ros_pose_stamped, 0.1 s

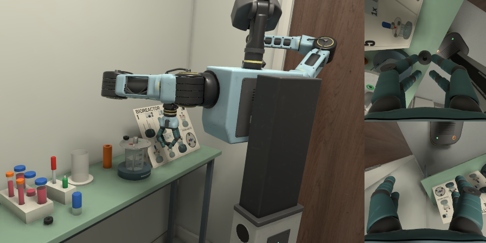R 366 -302 410, 0 0 -100, 0 100 0, 112, tips 19 -66 131, 19 66 131, -19 66 131, -19 -66 131. L 407 104 139, 0 -1 -100, -70 -72 0, 22, tips 19 18 132, 19 -20 131, -19 -15 130, -19 16 130. Base. Camera -627 680 546, 82 -51 -24, -51 -86 8
right_pose: {position: {x: 0.3665, y: -0.3020, z: 0.4105}, orientation: {x: -0.001, y: -1.000, z: -0.001, w: 0.001}}
right_gripper: {position: 0.1117}
right_thumb: {thumb_x: 0.0186, thumb_y: -0.0658, thumb_z: 0.1312}
right_index: {index_x: 0.0186, index_y: 0.0657, index_z: 0.1312}
right_middle: {middle_x: -0.0186, middle_y: 0.0657, middle_z: 0.1312}
right_ring: {ring_x: -0.0186, ring_y: -0.0657, ring_z: 0.1312}
left_pose: {position: {x: 0.4072, y: 0.1041, z: 0.1389}, orientation: {x: 0.926, y: -0.376, z: 0.003, w: 0.002}}
left_gripper: {position: 0.0216}
left_thumb: {thumb_x: 0.0189, thumb_y: 0.0179, thumb_z: 0.1316}
left_index: {index_x: 0.0186, index_y: -0.0199, index_z: 0.1308}
left_middle: {middle_x: -0.0186, middle_y: -0.0152, middle_z: 0.1303}
left_ring: {ring_x: -0.0186, ring_y: 0.0163, ring_z: 0.1304}
base: {forward: 0.0000, left: 0.0000, turn_left: 0.000}

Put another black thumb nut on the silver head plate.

right_pose: {position: {x: 0.3665, y: -0.3022, z: 0.4104}, orientation: {x: -0.001, y: -1.000, z: 0.000, w: 0.000}}
left_pose: {position: {x: 0.4096, y: 0.1179, z: 0.1815}, orientation: {x: 0.983, y: -0.186, z: 0.000, w: 0.001}}
left_gripper: {position: 0.0060}
left_thumb: {thumb_x: 0.0189, thumb_y: 0.0138, thumb_z: 0.1301}
left_index: {index_x: 0.0186, index_y: -0.0130, index_z: 0.1293}
left_middle: {middle_x: -0.0186, middle_y: -0.0114, middle_z: 0.1292}
left_ring: {ring_x: -0.0186, ring_y: 0.0126, ring_z: 0.1293}
base: {forward: -0.0001, left: 0.0002, turn_left: 0.000}
